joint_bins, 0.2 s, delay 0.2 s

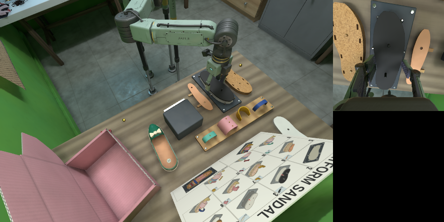R joints 28 100 -87 88 99 -93 37, 762 161 843, 0 0 -100, 40 -92 0, 66. Torso joints 580. Base. Camera 1167 -94 1441, -48 2 -88, 24 97 -11

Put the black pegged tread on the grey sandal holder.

128 126 127 129 126 129 128 120 128 128 128 128
